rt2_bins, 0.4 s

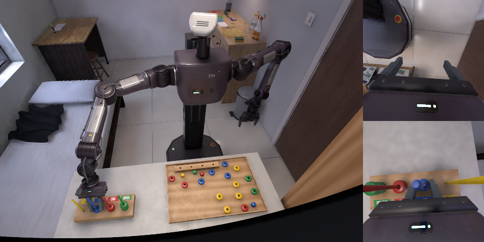R 606 -574 811, 50 -1 -86, -4 -100 -1, 33. L 53 379 644, 0 0 -100, 0 100 0, 110. Base. Camera 976 -221 1697, -70 8 -71, 12 99 -1

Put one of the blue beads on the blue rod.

0 128 128 128 128 128 127 153 128 128 128 128 128 128 0 128 128 128
